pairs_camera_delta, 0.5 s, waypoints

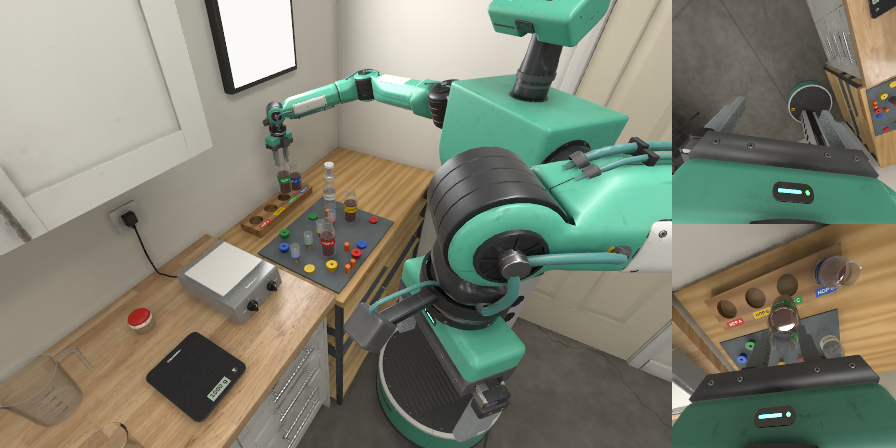R -231 -268 1402, 1 78 63, 64 -49 60, 39. L 103 155 350, 1 77 64, -30 -60 74, 110. Base. Camera 932, -1 -77 -64

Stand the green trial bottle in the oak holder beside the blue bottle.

R: position x=-19 y=+1 z=+47 rotation rx=+0.3 ry=+0.1 rz=+0.6 grip=-10 | L: position x=+0 y=+0 z=+0 | base forward=+0 left=+0 turn_left=+0.0
